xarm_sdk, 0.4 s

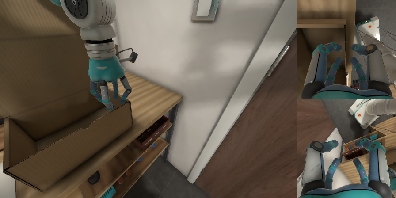R 349 -155 1125, 0 0 -100, 0 100 0, 52, tips 0 -33 123, 33 0 123, 0 33 123, -33 0 123. L 350 233 963, 0 0 -100, 42 -91 0, 33, tips 0 23 123, 23 0 123, 0 -23 123, -23 0 123. Base. Head 24 36. Camera 156 36 1155, 74 33 -59, 41 -91 0
right.set_servo_cartesian([348.6, -155.0, 1125.3, 180.0, 0.0, 179.9])
right.set_gripper_position(351)
right.move_thumb(0.0, -32.7, 123.1)
right.move_index(32.7, 0.0, 122.8)
right.move_middle(0.0, 32.7, 122.8)
right.move_ring(-32.7, 0.0, 122.8)
left.set_servo_cartesian([350.0, 233.4, 962.6, 179.7, 0.1, 24.9])
left.set_gripper_position(223)
left.move_thumb(0.0, 23.5, 123.2)
left.move_index(23.0, 0.0, 122.7)
left.move_middle(0.0, -23.0, 122.7)
left.move_ring(-23.0, 0.0, 122.7)
base.move(0.0, 0.0, 0.0)
head.move(23.9, 36.0)

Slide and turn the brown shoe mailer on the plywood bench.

right.set_servo_cartesian([348.4, -155.2, 1124.5, 180.0, -0.1, 179.9])
right.move_thumb(0.0, -32.8, 123.1)
right.move_index(33.0, 0.0, 122.9)
right.move_middle(0.0, 33.0, 122.9)
right.move_ring(-33.0, 0.0, 122.9)
left.set_servo_cartesian([348.4, 236.7, 917.4, 179.8, 0.2, 25.4])
left.set_gripper_position(222)
left.move_thumb(0.0, 23.6, 123.1)
left.move_index(23.3, 0.0, 122.8)
left.move_middle(0.0, -23.3, 122.8)
left.move_ring(-23.3, 0.0, 122.8)
base.move(0.1, 0.0, 0.0)
